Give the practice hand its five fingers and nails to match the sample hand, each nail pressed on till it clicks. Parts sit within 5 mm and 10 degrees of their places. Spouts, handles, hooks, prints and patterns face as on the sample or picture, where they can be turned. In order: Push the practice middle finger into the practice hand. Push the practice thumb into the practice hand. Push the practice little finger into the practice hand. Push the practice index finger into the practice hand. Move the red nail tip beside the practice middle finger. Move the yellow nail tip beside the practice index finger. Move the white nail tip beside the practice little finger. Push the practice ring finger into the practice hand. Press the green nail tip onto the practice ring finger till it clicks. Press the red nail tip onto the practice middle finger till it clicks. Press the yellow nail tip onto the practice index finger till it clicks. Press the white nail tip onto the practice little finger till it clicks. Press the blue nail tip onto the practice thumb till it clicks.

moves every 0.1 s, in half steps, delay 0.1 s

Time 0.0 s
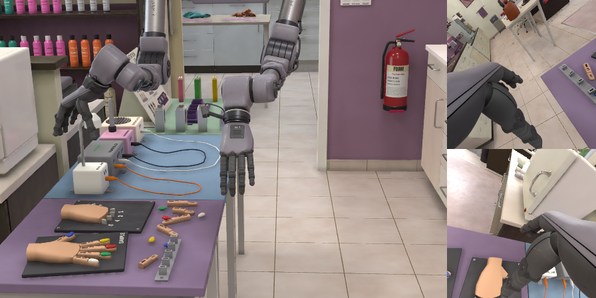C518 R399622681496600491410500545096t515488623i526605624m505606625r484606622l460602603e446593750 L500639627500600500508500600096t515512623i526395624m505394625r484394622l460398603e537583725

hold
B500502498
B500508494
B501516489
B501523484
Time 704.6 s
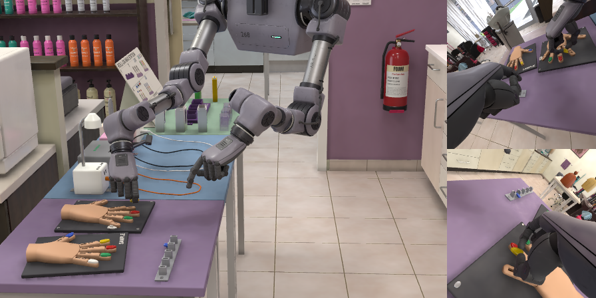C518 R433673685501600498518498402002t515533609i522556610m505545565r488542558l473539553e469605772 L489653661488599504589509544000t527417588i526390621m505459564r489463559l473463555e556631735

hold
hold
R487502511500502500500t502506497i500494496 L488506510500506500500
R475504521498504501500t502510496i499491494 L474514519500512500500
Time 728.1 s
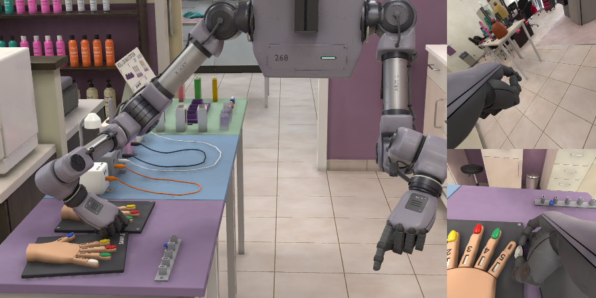C518 R422682659509587549592512463010t516528608i522562610m505543570r489540562l473537556e440616703 L580653552488599498557509582000t527417588i526390621m505459564r489463559l473463555e604631648

R500498500m500500497r500500497l500501498
R500488500
R500476500m500500497r500501498l500501498
R500468500501502502500
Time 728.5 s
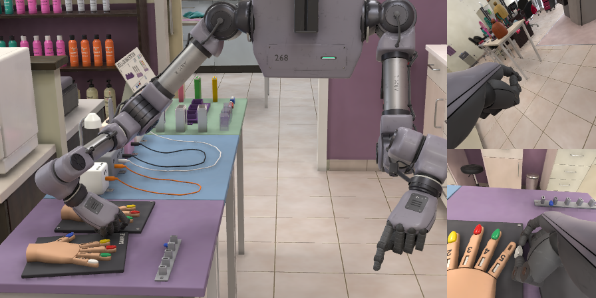C518 R422680659509587549592511463010t516528608i522562610m505543566r489540558l473538554e439615704 L580653552488599498557509582000t527417588i526390621m505459564r489463559l473463555e604631648

R501464502501502504500
R501466504501506508500m500501499r500501500l500501499
R503468503502510514500
R504478505506516525500
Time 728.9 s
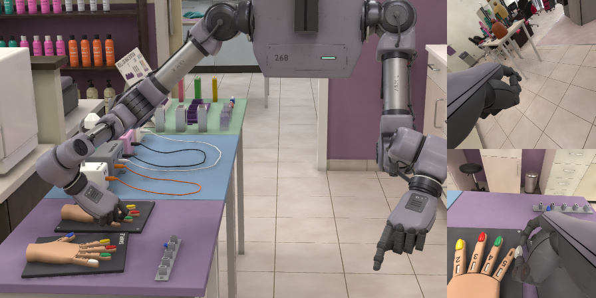C518 R422673659506587549590517460010t516528608i522562610m505544564r488542558l473539552e434610712 L580653552488599498557509582000t527417588i526390621m505459564r489463559l473463555e604631648

R508488506507524536500
R513494506505532542500
R514498506500536546500
R515500501493540551500
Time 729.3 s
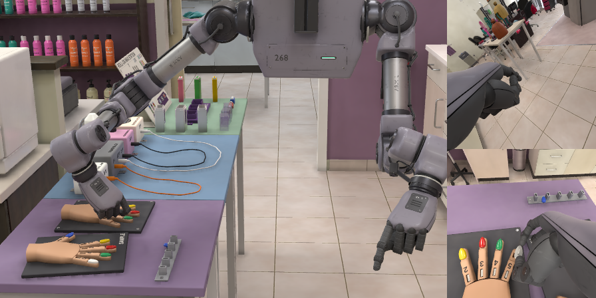C518 R423670661492584553572542445010t516528608i522562610m505544564r488542558l472539552e431605724 L580653552488599498557509582000t527417588i526390621m505459564r489463559l473463555e604631648

R520500496485544551500
R527498487472548549500
R536498480460548544500
R543498476448544535500
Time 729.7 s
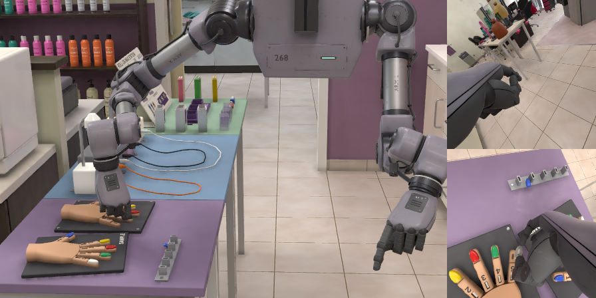C518 R428670659477586546530551420010t516528608i522562610m505544564r488542558l472539552e433602737 L580653552487599498557509582000t527417588i526390621m505459564r489463559l473463555e604631648

R546500473441540527500
R547500475442534521500
R546500479446528515500
R536500487459518511500
